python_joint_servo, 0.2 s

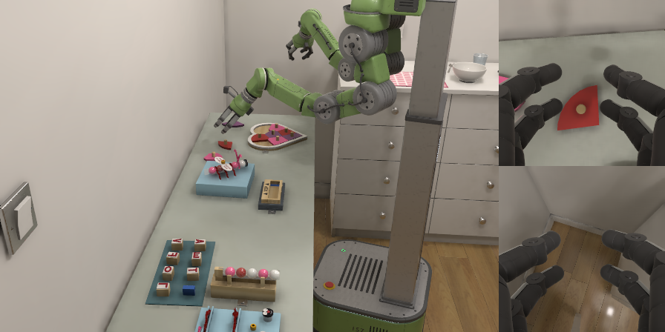R joints 34 -10 68 67 20 -105 140, 507 -559 213, 37 -53 -77, -82 -57 0, 35, tips 18 -26 146, 18 26 146, -18 26 147, -18 -26 147. L joints -23 -20 72 50 1 -80 147, 613 67 90, 64 10 -76, 16 -99 0, 36, tips 18 26 147, 18 -26 147, -18 -26 147, -18 26 147. Torso joints 662. Base. Camera -196 1839 899, 33 -83 -45, -93 -36 -1
right.servo_j([0.602, -0.175, 1.182, 1.170, 0.349, -1.827, 2.442])
right.gripper.move(0.035)
right.move_thumb(0.018, -0.026, 0.146)
right.move_index(0.018, 0.026, 0.146)
right.move_middle(-0.018, 0.026, 0.147)
right.move_ring(-0.018, -0.026, 0.147)
left.servo_j([-0.396, -0.347, 1.253, 0.877, 0.023, -1.403, 2.561])
left.gripper.move(0.036)
left.move_thumb(0.018, 0.026, 0.147)
left.move_index(0.018, -0.026, 0.147)
left.move_middle(-0.018, -0.026, 0.147)
left.move_ring(-0.018, 0.026, 0.147)
torso.move(0.662)
base.move(0.000, 0.000, 0.000)

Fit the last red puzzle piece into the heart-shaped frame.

left.servo_j([-0.396, -0.337, 1.214, 0.863, -0.001, -1.355, 2.560])
left.gripper.move(0.027)
left.move_thumb(0.018, 0.022, 0.146)
left.move_index(0.018, -0.020, 0.145)
left.move_middle(-0.018, -0.020, 0.146)
left.move_ring(-0.018, 0.020, 0.146)
